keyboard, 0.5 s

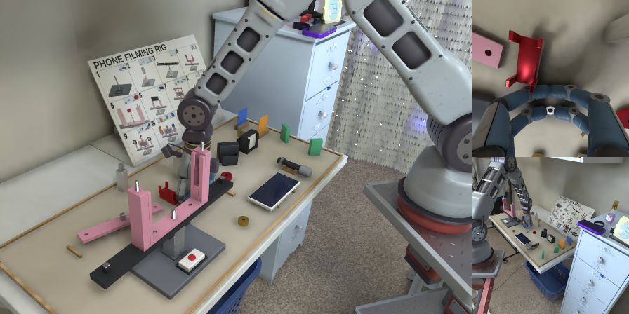R -54 602 758, 0 100 0, 35 0 94, 0, tips 19 -7 130, 18 5 129, -18 12 130, -18 -13 131. Base. Camera 1429, 4 52 85, 100 -7 0

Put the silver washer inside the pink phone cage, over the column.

> r49 s3 q3 thumb 0 -1 1 index 0 2 2 middle 0 2 2 ring 0 -2 0
